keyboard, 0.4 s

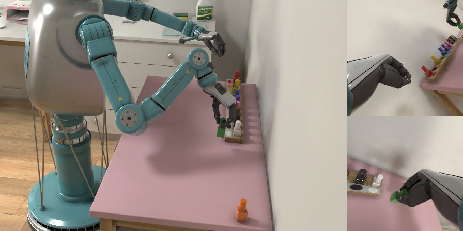R 181 692 1150, 0 100 0, 81 0 -59, 9, tips 15 34 124, 21 60 126, 4 55 125. L 234 697 1762, 51 71 -49, -51 71 49, 0, tips 14 -43 124, 21 -53 125, 4 -49 125. Base. Camera 1560, 1 51 86, 100 -3 0

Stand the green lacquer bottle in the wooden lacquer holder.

R> d9 r1 w69 q2 x9 thumb 0 1 -1
